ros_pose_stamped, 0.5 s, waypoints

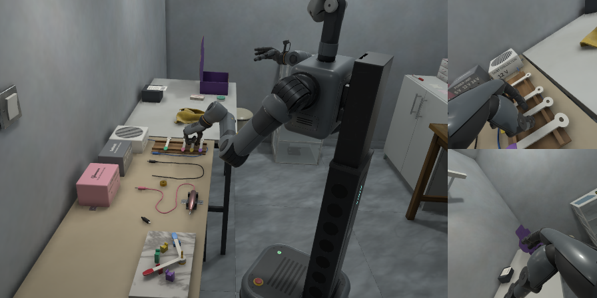R 505 -376 385, 88 40 -26, 43 -90 10, 96, tips 17 -13 122, 29 106 123, 6 107 125, -18 107 121. L 596 39 28, 8 -11 -99, -86 -51 -1, 4, tips 26 -29 124, 25 -63 124, 6 -36 73, -12 -33 68. Camera -317 1296 818, 45 -76 -46, -85 -53 5
right_pose: {position: {x: 0.5055, y: -0.3756, z: 0.3854}, orientation: {x: -0.765, y: -0.205, z: -0.602, w: 0.099}}
right_gripper: {position: 0.0960}
right_thumb: {thumb_x: 0.0168, thumb_y: -0.0127, thumb_z: 0.1219}
right_index: {index_x: 0.0291, index_y: 0.1060, index_z: 0.1235}
right_middle: {middle_x: 0.0056, middle_y: 0.1070, middle_z: 0.1246}
right_ring: {ring_x: -0.0180, ring_y: 0.1068, ring_z: 0.1211}
left_pose: {position: {x: 0.5959, y: 0.0385, z: 0.0282}, orientation: {x: 0.867, y: -0.494, z: 0.063, w: 0.028}}
left_gripper: {position: 0.0038}
left_thumb: {thumb_x: 0.0257, thumb_y: -0.0293, thumb_z: 0.1237}
left_index: {index_x: 0.0249, index_y: -0.0628, index_z: 0.1244}
left_middle: {middle_x: 0.0056, middle_y: -0.0363, middle_z: 0.0732}
left_ring: {ring_x: -0.0125, ring_y: -0.0333, ring_z: 0.0680}

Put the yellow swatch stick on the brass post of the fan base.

right_pose: {position: {x: 0.5053, y: -0.3757, z: 0.3855}, orientation: {x: -0.765, y: -0.206, z: -0.602, w: 0.099}}
left_pose: {position: {x: 0.5960, y: 0.0384, z: 0.0241}, orientation: {x: 0.867, y: -0.494, z: 0.063, w: 0.030}}
left_gripper: {position: 0.0000}
left_thumb: {thumb_x: 0.0247, thumb_y: -0.0322, thumb_z: 0.1247}
left_index: {index_x: 0.0249, index_y: -0.0588, index_z: 0.1234}
left_middle: {middle_x: 0.0056, middle_y: -0.0358, middle_z: 0.0737}
left_ring: {ring_x: -0.0130, ring_y: -0.0334, ring_z: 0.0687}
